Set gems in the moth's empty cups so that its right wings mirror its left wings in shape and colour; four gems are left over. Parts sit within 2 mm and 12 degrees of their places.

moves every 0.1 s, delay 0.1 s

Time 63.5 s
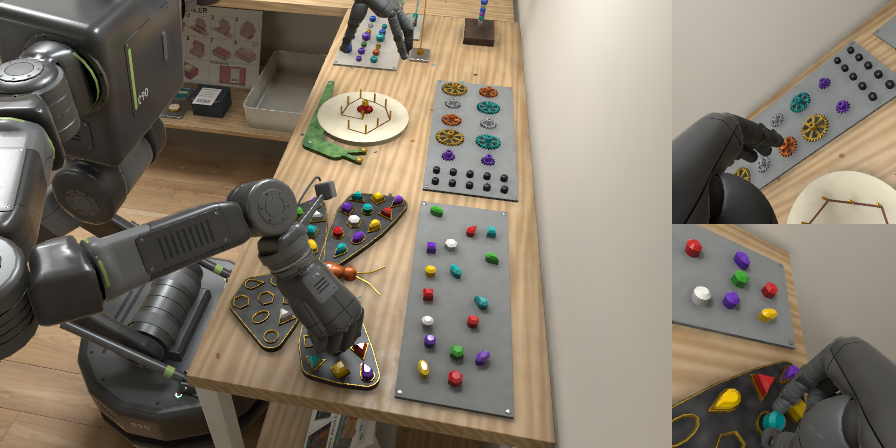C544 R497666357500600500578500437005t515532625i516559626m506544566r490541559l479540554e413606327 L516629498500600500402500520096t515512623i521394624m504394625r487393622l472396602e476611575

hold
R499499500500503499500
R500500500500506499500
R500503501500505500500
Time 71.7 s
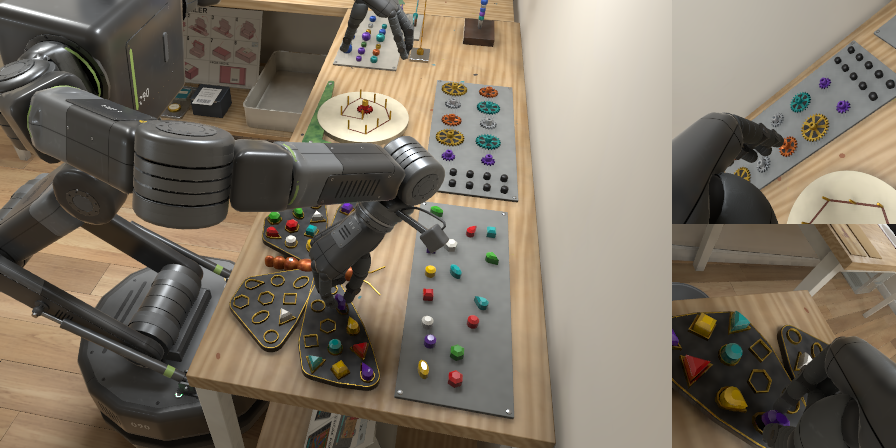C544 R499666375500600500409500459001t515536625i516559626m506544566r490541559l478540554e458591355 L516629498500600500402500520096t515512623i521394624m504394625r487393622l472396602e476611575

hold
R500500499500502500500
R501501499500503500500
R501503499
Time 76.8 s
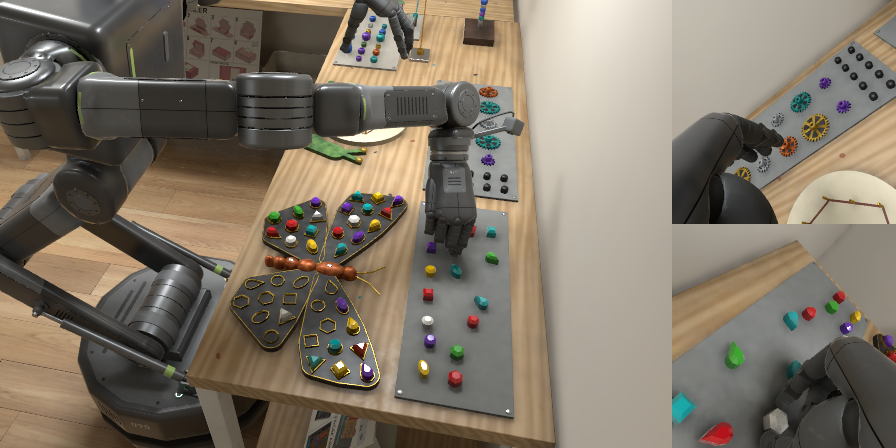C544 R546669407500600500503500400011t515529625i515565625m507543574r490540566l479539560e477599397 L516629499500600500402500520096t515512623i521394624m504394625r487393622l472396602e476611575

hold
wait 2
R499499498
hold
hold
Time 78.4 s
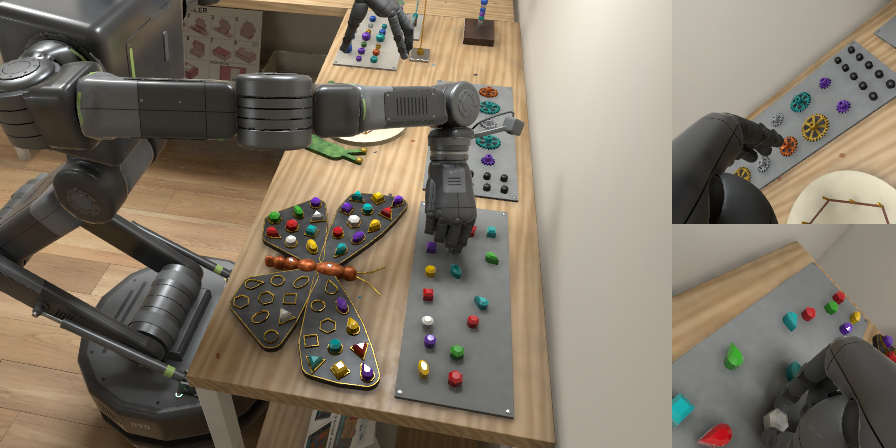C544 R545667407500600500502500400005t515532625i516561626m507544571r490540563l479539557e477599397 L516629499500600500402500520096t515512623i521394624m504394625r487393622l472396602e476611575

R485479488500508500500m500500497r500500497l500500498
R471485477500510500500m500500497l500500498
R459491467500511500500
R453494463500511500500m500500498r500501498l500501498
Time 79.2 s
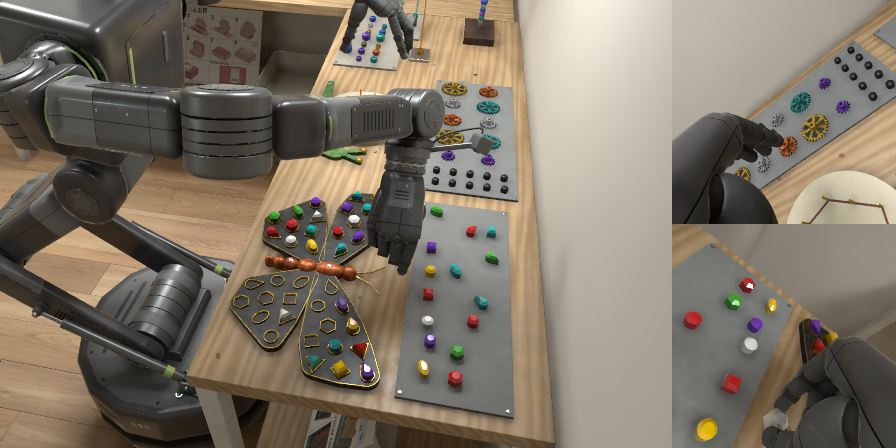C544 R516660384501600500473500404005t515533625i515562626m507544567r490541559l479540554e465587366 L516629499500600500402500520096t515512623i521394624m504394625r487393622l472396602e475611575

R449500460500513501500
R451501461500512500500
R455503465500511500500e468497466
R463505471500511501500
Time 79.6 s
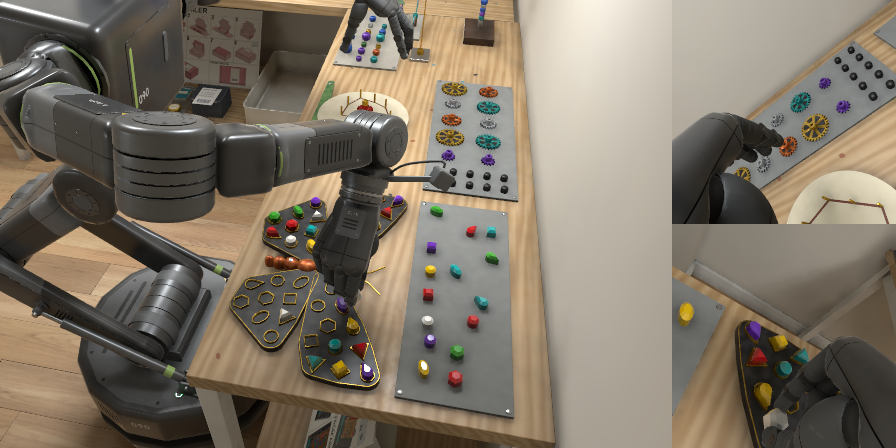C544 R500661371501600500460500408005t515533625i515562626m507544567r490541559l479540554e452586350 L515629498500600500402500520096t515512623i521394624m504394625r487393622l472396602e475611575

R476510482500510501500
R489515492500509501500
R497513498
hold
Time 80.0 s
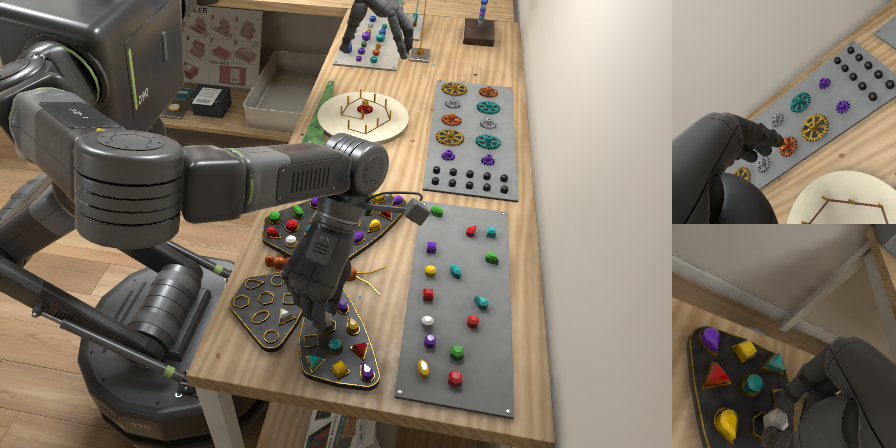C544 R494666366500600500450500413005t515533625i515562626m507544567r490541559l479540554e449589346 L516629498500600500402500520096t515512623i521394624m504394625r487393622l472396602e475611575

hold
R499499501500500500500
hold
hold
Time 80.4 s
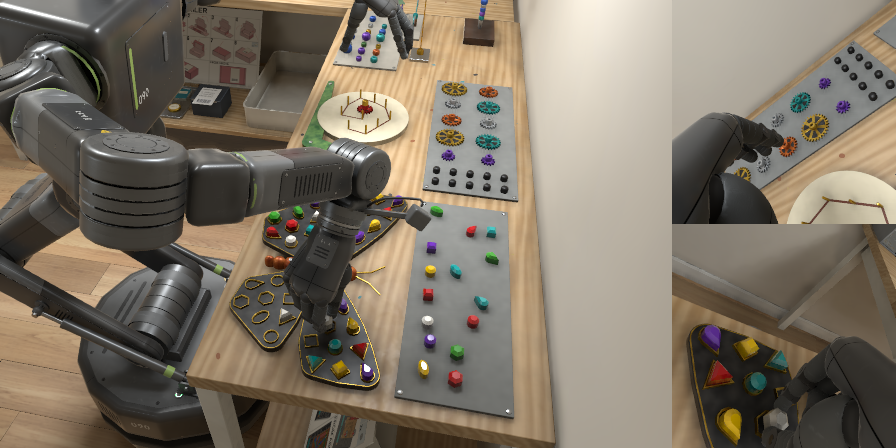C544 R494666366500600500450500413005t515533625i515562626m507544567r490541559l479540554e449589346 L515629498500600500402500520096t515512623i521394624m504394625r487393622l472396602e475611575

R500500500
R500502500500501500500
R500504500
R500504500
R499502500
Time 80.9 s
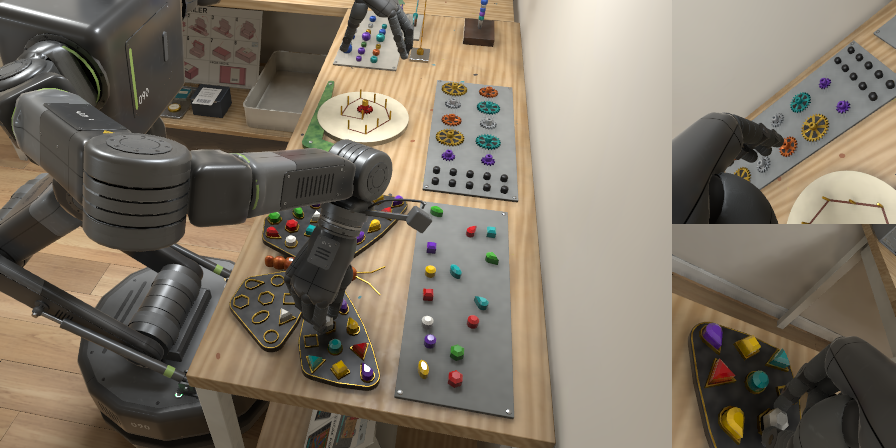C544 R495667366500600500449500414005t515533625i515562626m507544567r490541559l479540554e450589347 L516629498500600500402500520096t515512623i521394624m504394625r487393622l472396602e475611575

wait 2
Rt500504499i500496499
Rt499500500i500500501
Rt500499500i500501500
Rt500498500i500502500
Rt500498500i500502499
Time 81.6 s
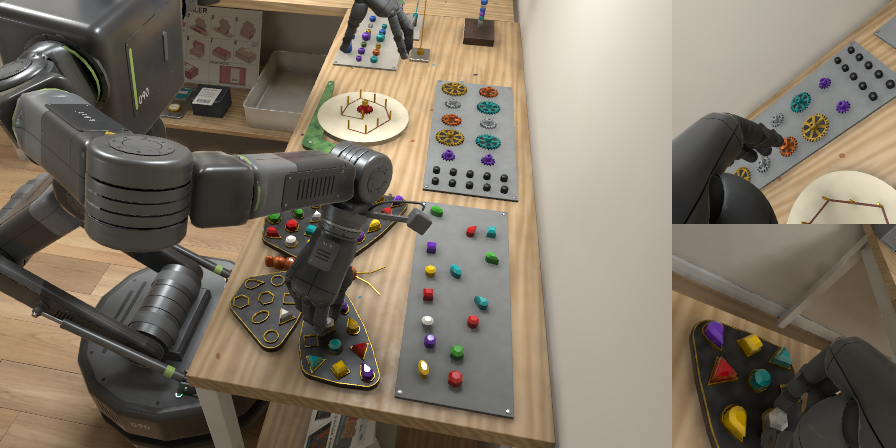C544 R494668366500600500449500414007t515531625i515563626m507544567r490541559l479540554e450590347 L516629498500600500402500520096t515512623i521394624m504394625r487393622l472396602e475611575

Rt500497500i499503500
Rt500495499i500503499m500500502r500500502l500500502
Rt500497499m500499504
Rt500499499m500498504
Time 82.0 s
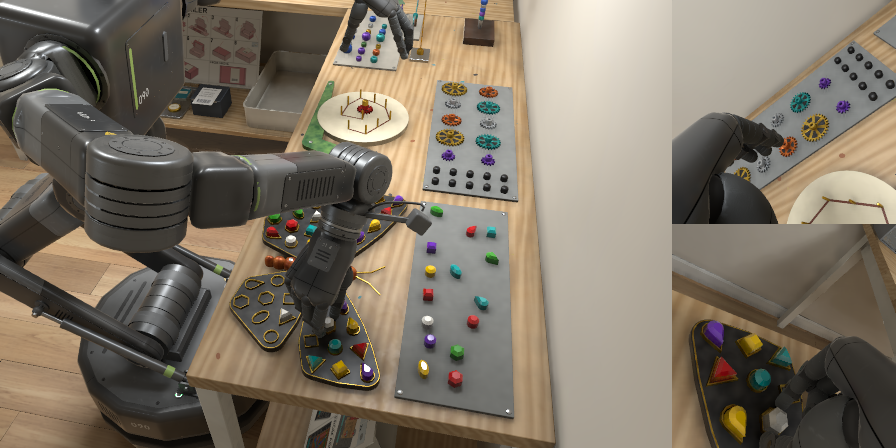C544 R494668366500600500449500414012t515527625i515566625m507543569r490541561l478540555e450590347 L516629498500600500402500520096t515512623i521394624m504394625r487393622l472396602e475611575

Rm499499504r500500502l500500502
Ri500499500
Rr500500502
Rm500501502r500500502l500500502
hold
Rr500500502
Rm500501501r500500502l501499502
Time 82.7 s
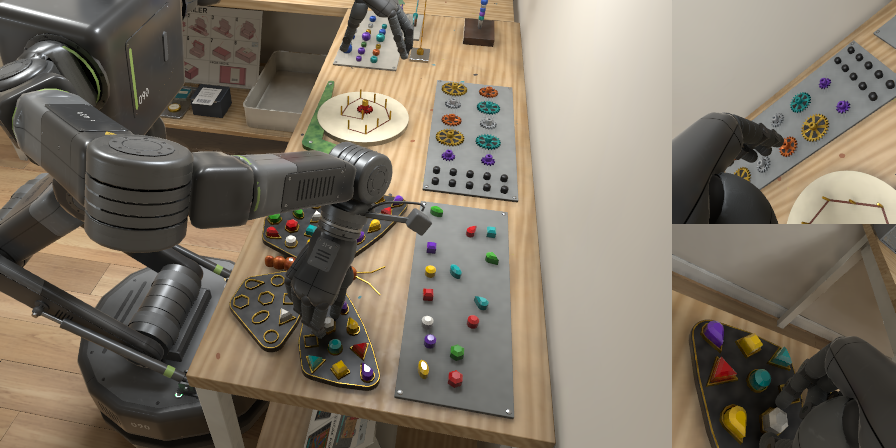C544 R494668366500600500449500414012t515527624i515566625m506543574r491540565l478540559e450590347 L516629498500600500402500520096t515512623i521394624m504394625r487393622l472396602e475611575

hold
hold
R499499501
hold
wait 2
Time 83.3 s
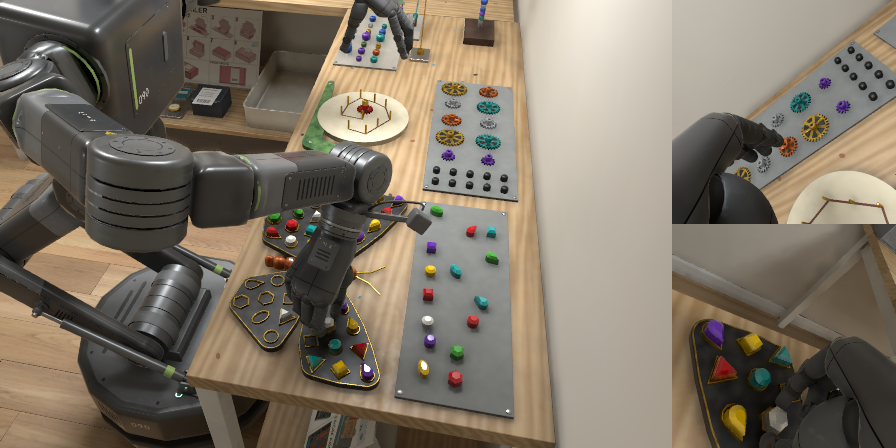C544 R494668367500600500449500414012t515527624i515566625m506544574r491540566l479539560e450590347 L516629498500600500402500520096t515512623i521394624m504394625r487393622l472396602e475611575

R500489500500498500500
R502479502500497500500
R512478512500494499500
R522486523500493500500
R534493532500491500500
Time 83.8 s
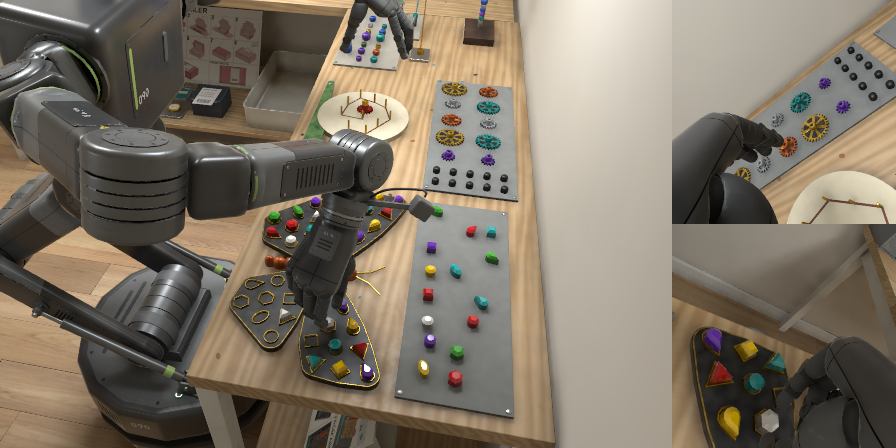C544 R497662369500600500454500411012t515527624i515566625m506544574r491540566l479539560e452587350 L515629498500600500402500520096t515512623i521394624m504394625r487393622l472396602e475611575

R539496537500491500500
R541497539500491500500
R541498539500491500500
R541499539500491499500
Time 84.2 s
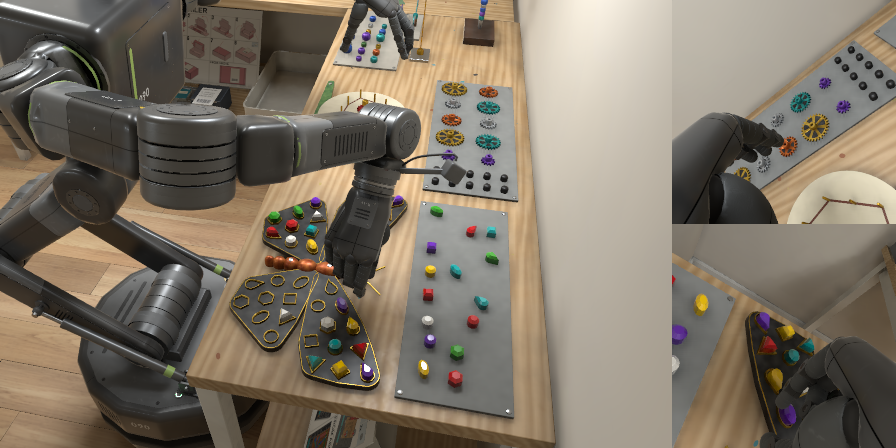C544 R512660383499600500464499407012t515527624i515566625m506544574r491540566l479539560e464588364 L516629498500600500402500520096t515512623i521394624m504394625r487393622l472396602e476611575

R541500539501490499500
R541501539500490499500
R539503537500491499500
R533504531500492499500
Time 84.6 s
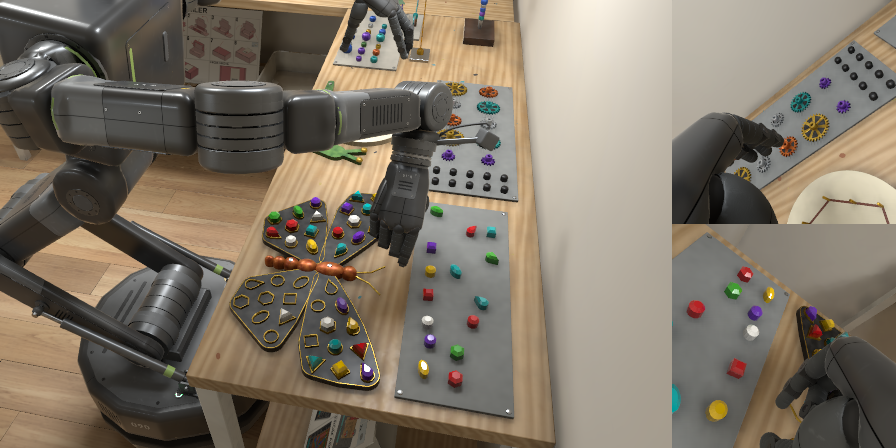C544 R530661400499600500477499403012t515527624i515566625m506544574r491540566l479539560e473592383 L516629499500600500402500520096t515512623i521394624m504394625r487393622l472396602e475611575

R524504523500492499500
R513502512
hold
hold
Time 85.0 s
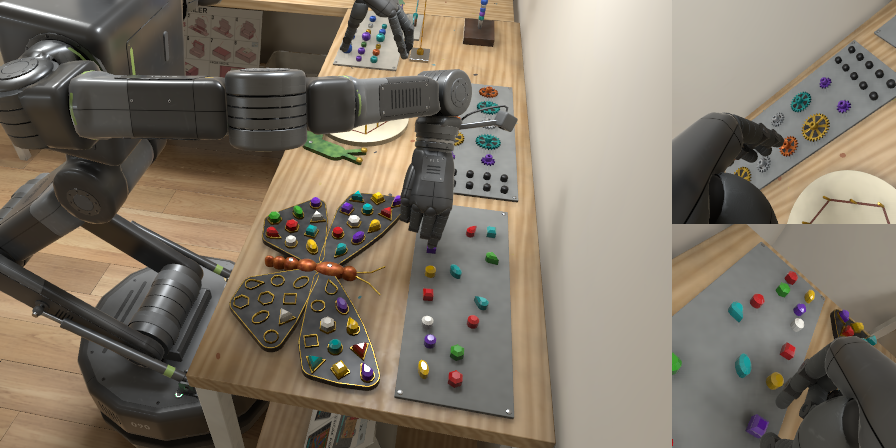C544 R537662406500600499484499401012t515527624i515566625m506544574r491540566l479539560e476595391 L516629499500600500402500520096t515512623i521394624m504394625r487393622l472396602e476611575

hold
hold
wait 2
R499499498
hold
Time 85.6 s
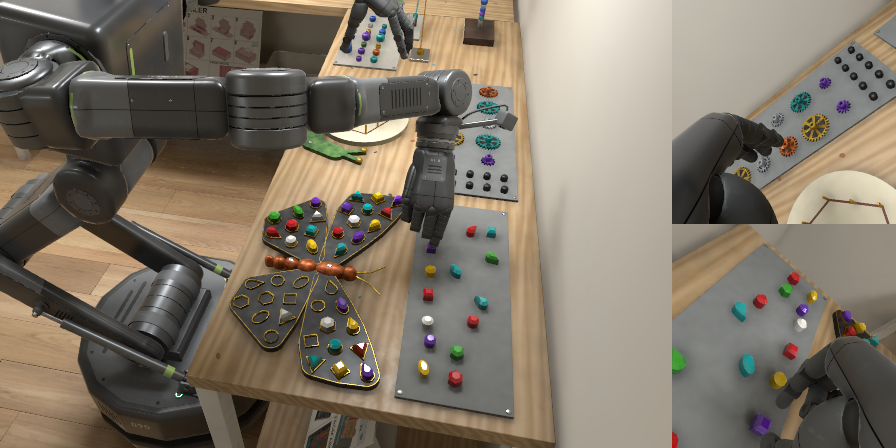C544 R537663406500600500484500401012t515527624i515566625m506544574r491540566l479539560e476595391 L516629499500600500402500520096t515512623i521394624m504394625r487393622l472396602e476611575

hold
hold
R499510499
R500520499
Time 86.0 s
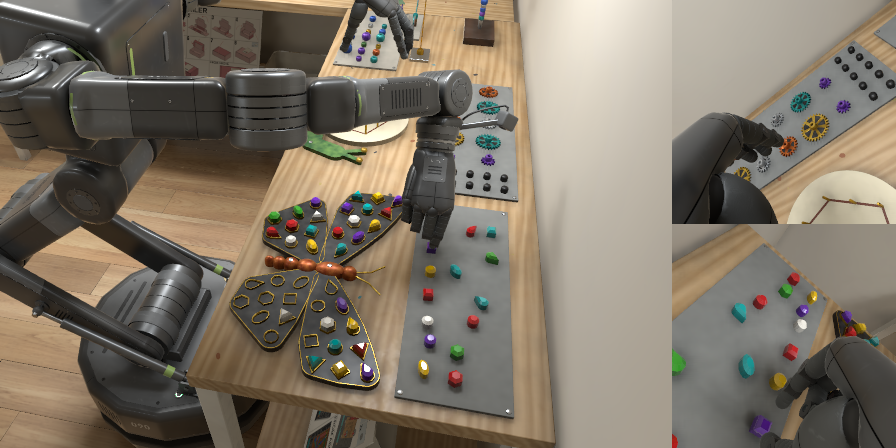C544 R537665406500600500484500401012t515527624i515566625m506544574r491540566l479539560e476595391 L515629499500600500402500520096t515512623i521394624m504394625r487393622l472396602e476611575

R500519500
hold
hold
hold
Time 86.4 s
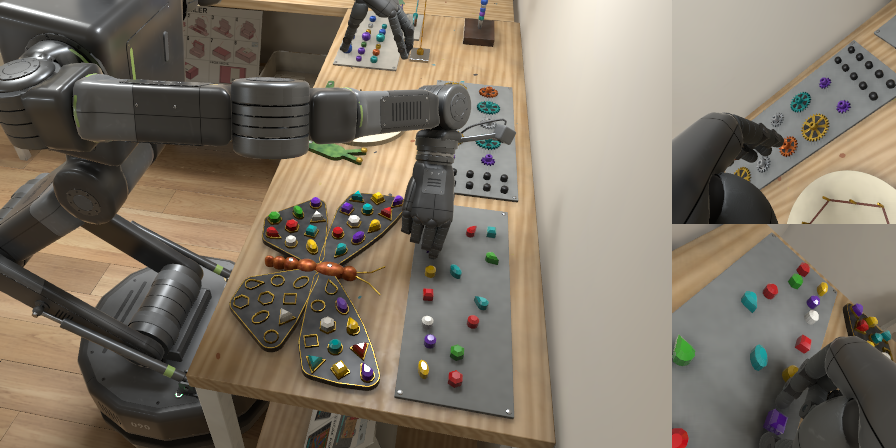C544 R537669406500600499484500401012t515527624i515566625m506544574r491540566l479539560e476598392 L516629499500600500402500520096t515512623i521394624m504394625r487393622l472396602e476611575

hold
R499499499
Rt500504500i500496500
hold
Rt500504500
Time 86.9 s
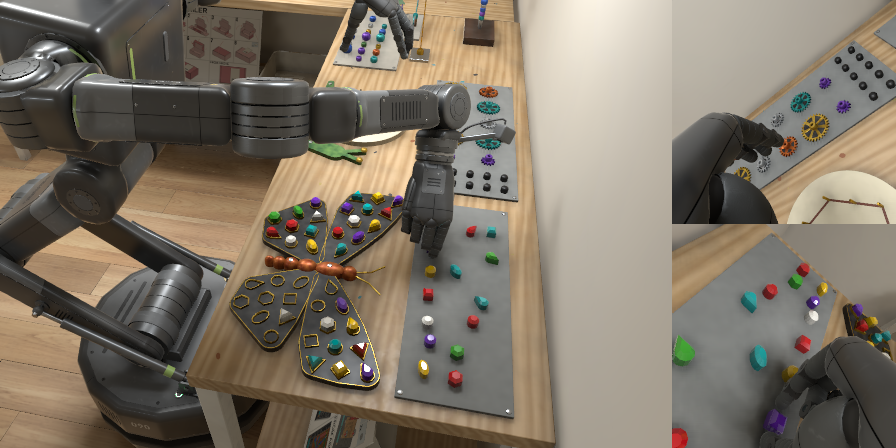C544 R537668406500600500484500401008t515530624i516563625m506544574r491540566l479539560e476598392 L516629499500600500402500520096t515512623i521394624m504394625r487393622l472396602e476611575

Rt500504500i500496500
Ri500496500
Rt499503500i500496500
Rt500501500i500499500
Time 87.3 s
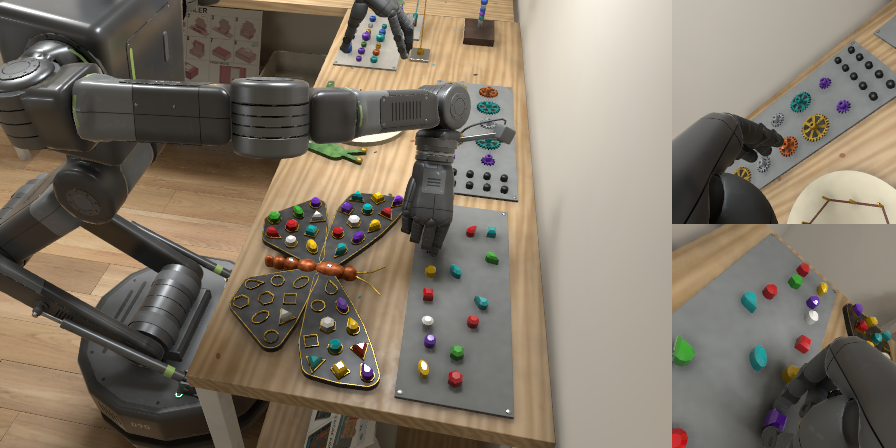C544 R537668406500600500484500401004t515533624i516560626m506544574r491540566l479539560e476598392 L516629499500600500402500520096t515512623i521394624m504394625r487393622l472396602e476611575

Rt501505498i501495498m500500498r499500498l500500498
R498493499m500500497r500500497
R498483498500498500500t501507498i501494498m500500497l500500497
R491478492500497500500m500500497r500500497
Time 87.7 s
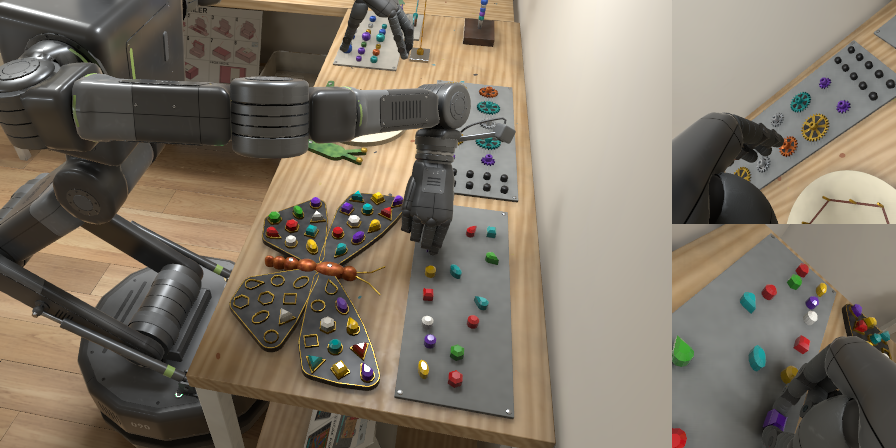C544 R537666406500600499485500401003t515533624i516559625m506544572r490540563l479539558e476597391 L516629499500600500402500520096t515512623i521394624m504394625r487393622l472396602e476611575

R479482480500495500500m500500497r500500497l501500498e489477468
R466489468501494500500t500506499m500500497l500501498
R458493460501493500500
R454495458501493500500m500500497r500501498l500501498
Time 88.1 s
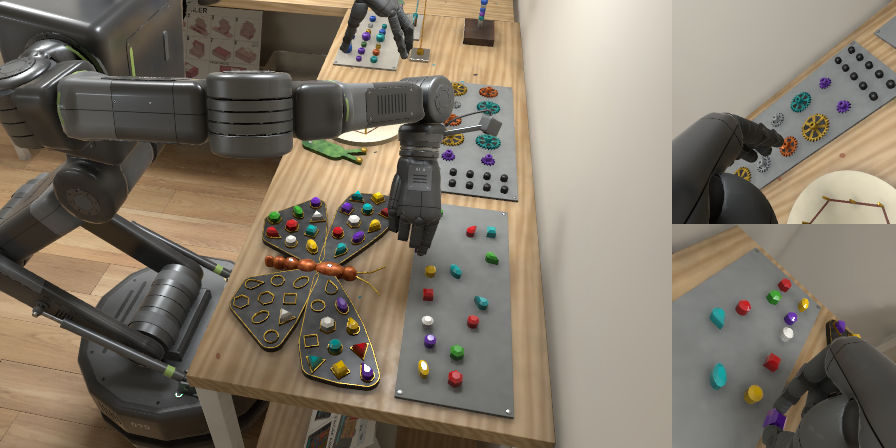C544 R527661396501600500492500400003t515534624i516560625m506544569r490540561l479540555e470588375 L515629498500600500402500520096t515512623i521394624m504394625r487393622l472396602e475611575

R453496457500493501500
R452497457500493501500
R452498456500493501500
R453499456500493500500
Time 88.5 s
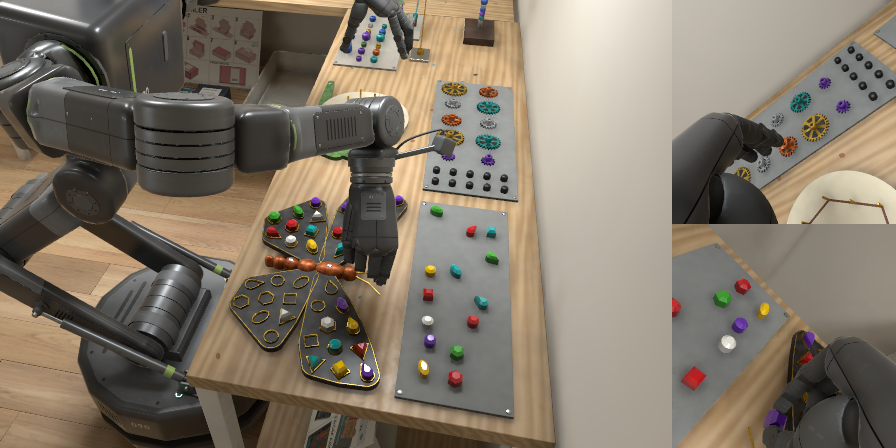C544 R509660379500600500502500400003t515534624i516560625m507544567r490541559l479541554e455583354 L516629499500600500402500520096t515512623i521394624m504394625r487393622l472396602e475611575

R453500456500493500500
R455501459500493501500
R460502463500494501500e453502469
R471507473499494500500e465504478
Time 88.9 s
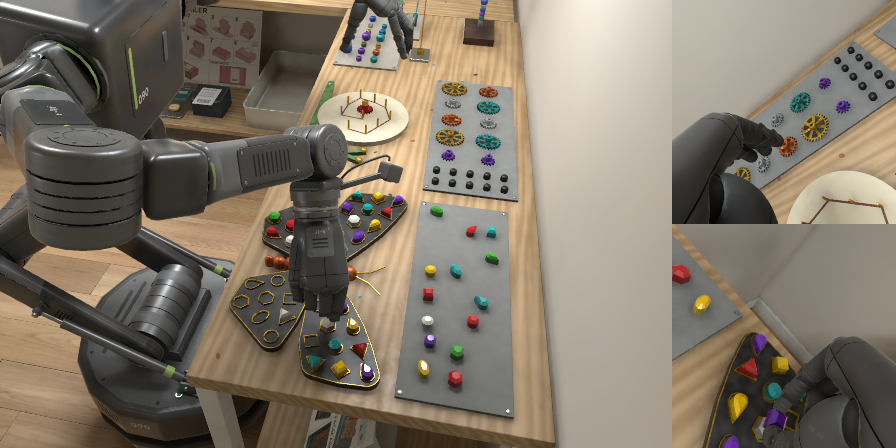C544 R492661363500600501511500401003t515534624i516560625m507544566r491541559l479541554e436584338 L515629498500600500402500520096t515512623i521394624m504394625r487393622l472396602e475611575

R484514486499495500500e483508488
R494515496500496500500e494511495
R499509500500498501500e500508498
hold
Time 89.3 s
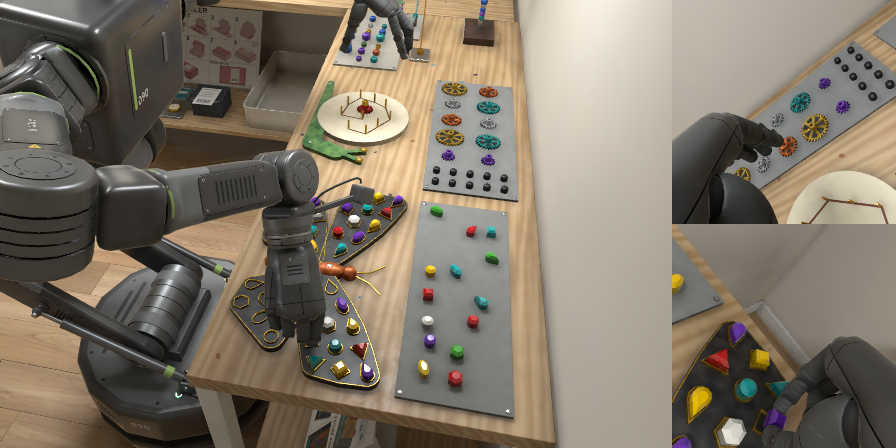C544 R488666360500600500516500401003t515534624i516560625m507544566r490541559l479541554e431587335 L516629498500600500402500520096t515512623i521394624m504394625r487393622l472396602e475611575

hold
hold
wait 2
R500499501
hold
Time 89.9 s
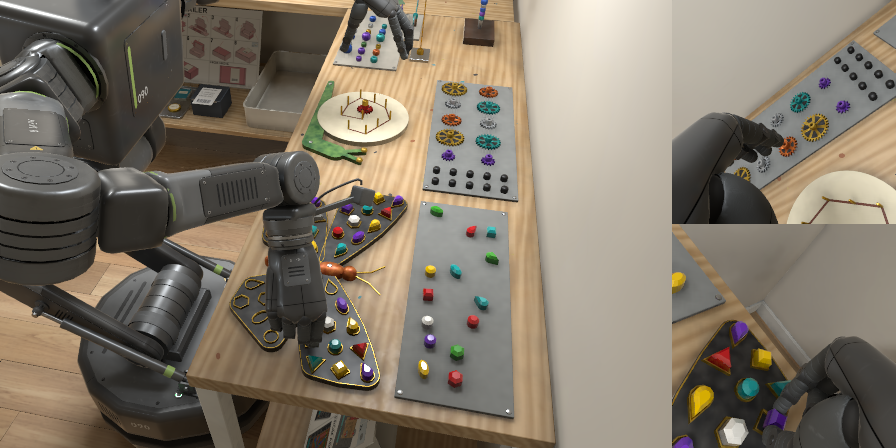C544 R488666360500600500516500401003t515534624i516560625m507544566r491541559l479541554e432587335 L516629498500600500402500520096t515512623i521394624m504394625r487393622l472396602e475611575

hold
hold
R500500501500502500500
R500501501500504500500
R500503501
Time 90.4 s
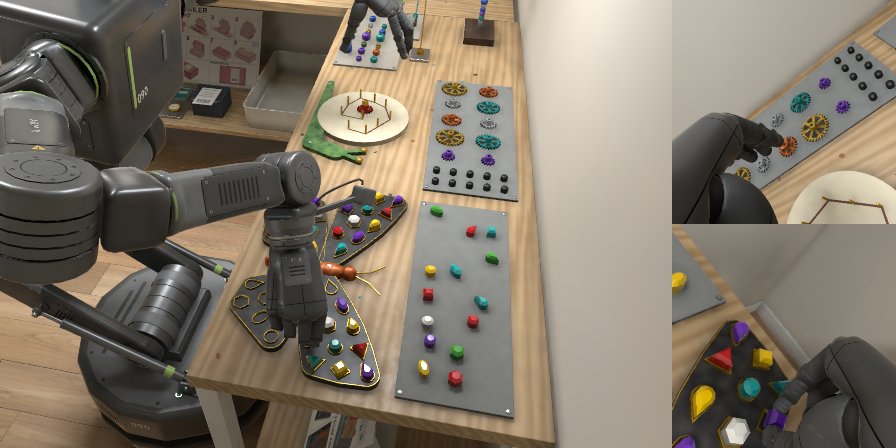C544 R489666360500600500514500401003t515534624i516560625m507544566r491541559l479541554e433587336 L515629498500600500402500520096t515512623i521394624m504394625r487393622l472396602e475611575

R499505500
hold
hold
hold
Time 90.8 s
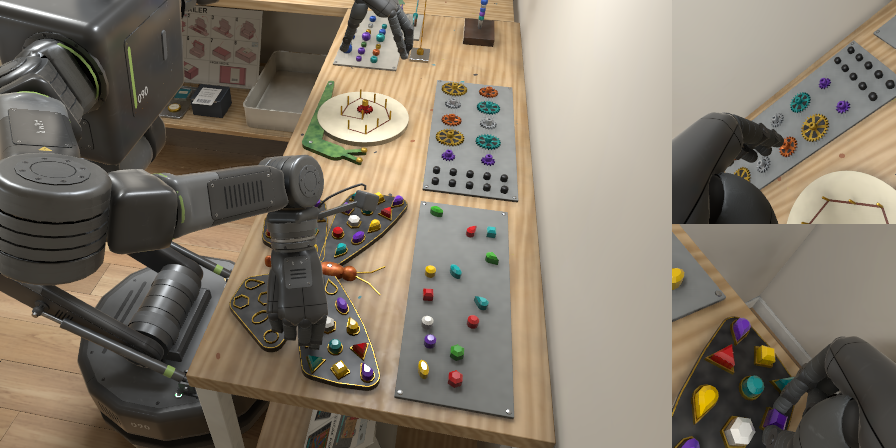C544 R489667360500600500513500401004t515533624i516560625m507544566r491541559l479541554e433588336 L515629498500600500402500520096t515512623i521394624m504394625r487393622l472396602e475611575

Rt501504499i500496499
Rt500501500i500499500
Rt500499500i500501500
Rt500499500i500501500
Rt500498500i500502500
Rt500498500i500502500
Rt500498500
Rt500498500m500500502r500500502l500500502
Ri499501500m500501503r500498503l500499504
Rm500501504r500498503
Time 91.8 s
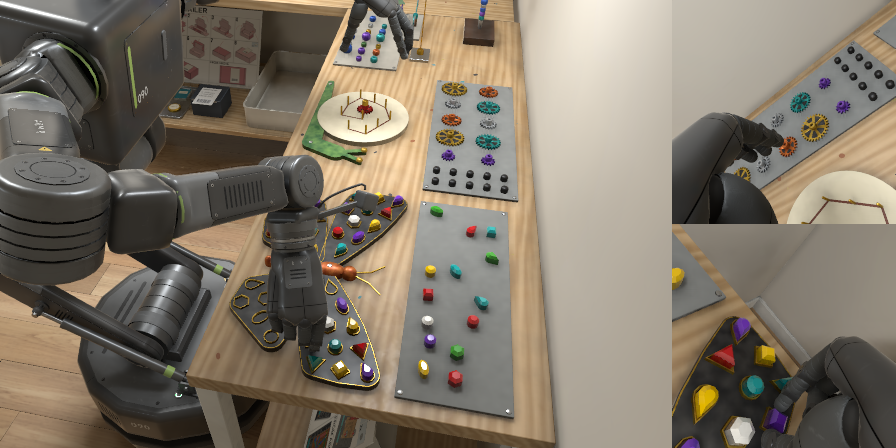C544 R489668360500600500513500401009t515530624i516563625m507544568r491541561l479540556e433588336 L515629498500600500402500520096t515512623i521394624m504394625r487393622l472396602e475611575

Rm500501503r500499503l500499503
hold
Rm500500502r500500502l500500501
Rl501500501
R500493500500501499500r500500502
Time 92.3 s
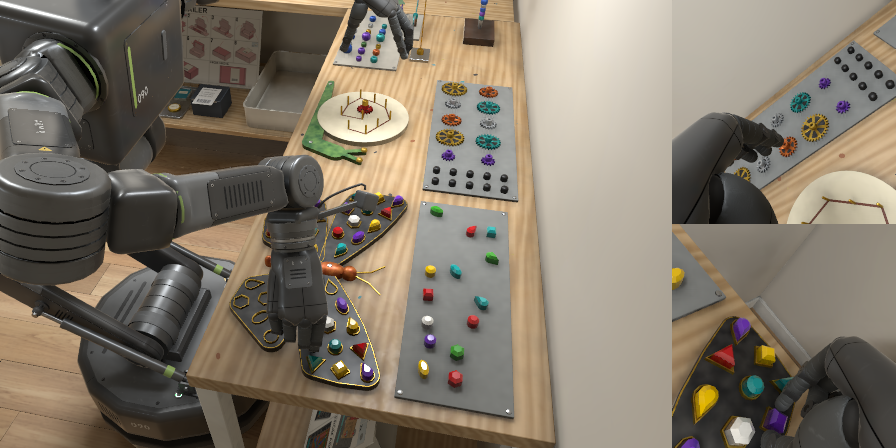C544 R489668360500600500513500401009t515530624i515564625m507545572r491539564l478539559e433588336 L516629498500600500402500520096t515512623i521394624m504394625r487393622l472396602e475611575

R500483500500503498500m500500502
R508479503500506496500r499501501
R521483506500509494500
R536490510500512493500m499499501
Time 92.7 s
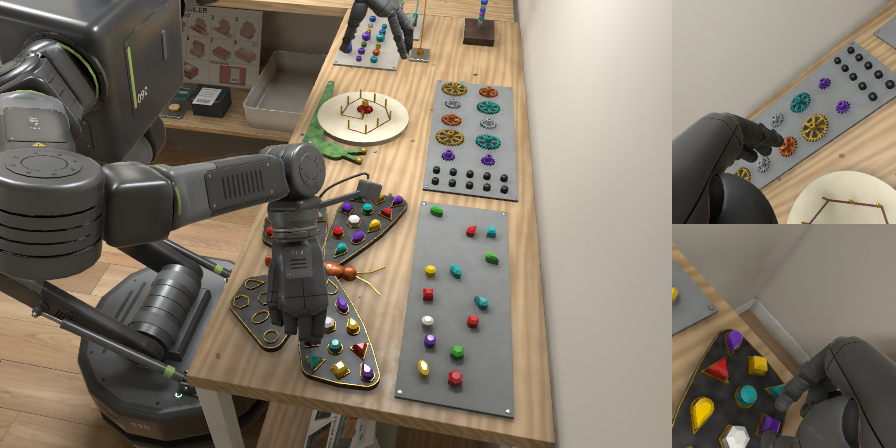C544 R494661361506600500504500400009t515530624i515564625m507545573r490540566l479539559e435586337 L515629498500600500402500520096t515512623i521394624m504394625r487393622l472396602e475611575

R545495513500513492500
R549497515500514492500
R550498515500514492500e540502532
R551498514499514491500i500501500
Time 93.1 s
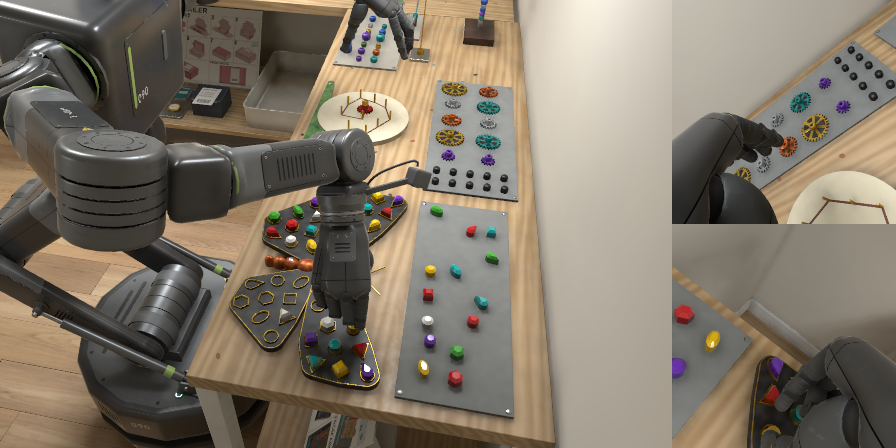C544 R513661367515599498486500401009t515530624i515563625m506544574r490540566l479539559e449586347 L516629498500600500402500520096t515512623i521394624m504394625r487393622l472396602e475611575

R551499514498513491500
R551499515498513491500
R550500515498513492500
R551501515497514492500
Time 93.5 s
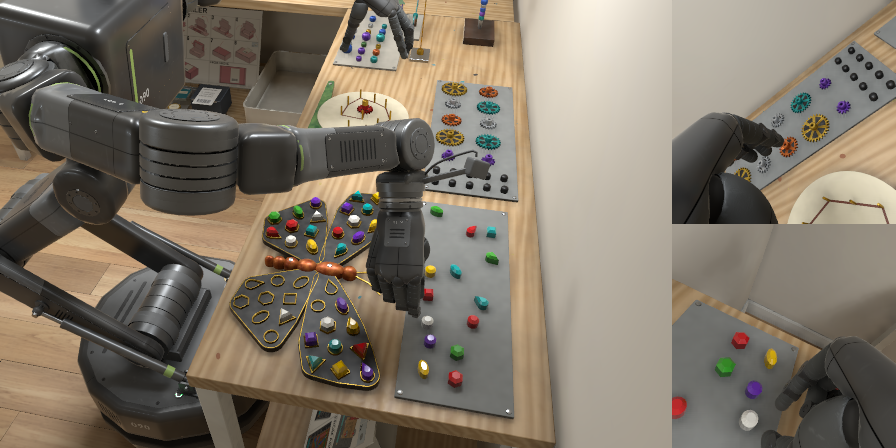C544 R531661371523597493471500404009t515530624i515564625m506544574r490540566l479539559e463590362 L516629498500600500402500520096t515512623i521394624m504394625r487393622l472396602e476611575

R552502514497514492500
R546504513497513492500
R537504510497512492500
R523503506497509494500
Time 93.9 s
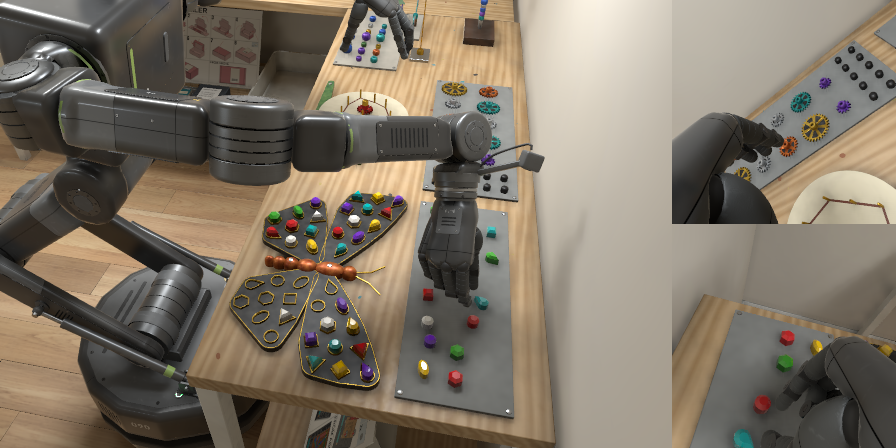C544 R549662376530594484454500411009t515530624i515564625m506544574r490540566l479539559e474599383 L516629499500600500402500520096t515512623i521394624m504394625r487393622l472396602e476611575

R510501502
hold
hold
hold
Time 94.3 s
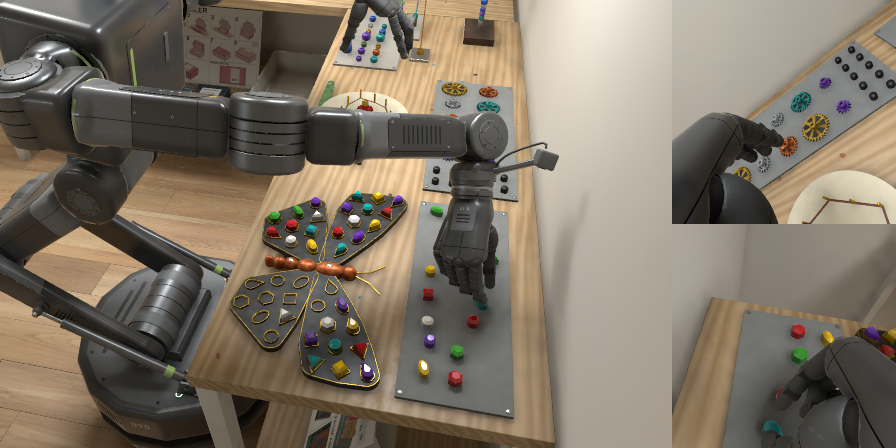C544 R552663377532593482450500413009t515530624i515564625m506544574r490540566l479539559e476601388 L515629499500600500402500520096t515512623i521394624m504394625r487393622l472396602e476611575

hold
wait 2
R498499499
hold
hold
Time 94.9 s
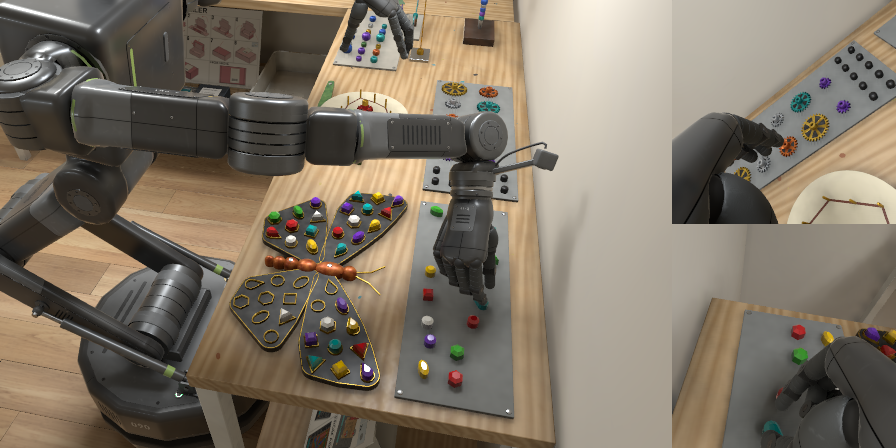C544 R552663377532593482451500413009t515530624i515564625m506544574r490540566l479539559e475601388 L516629499500600500402500520096t515512623i521394624m504394625r487393622l472396602e476611575

hold
R499510499500501500500
R500519499
R500519499
